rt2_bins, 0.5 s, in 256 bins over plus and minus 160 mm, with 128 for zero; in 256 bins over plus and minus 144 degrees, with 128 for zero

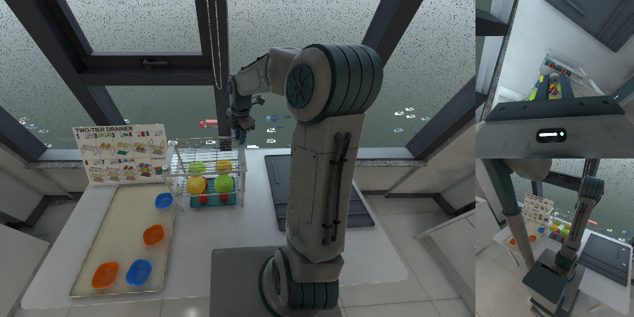R 539 103 300, 0 0 -100, -82 -57 0, 21. Base. Camera 1 145 790, 66 -4 -75, -6 -100 0

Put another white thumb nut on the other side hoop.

0 129 128 129 128 128 71 255 128 128 128
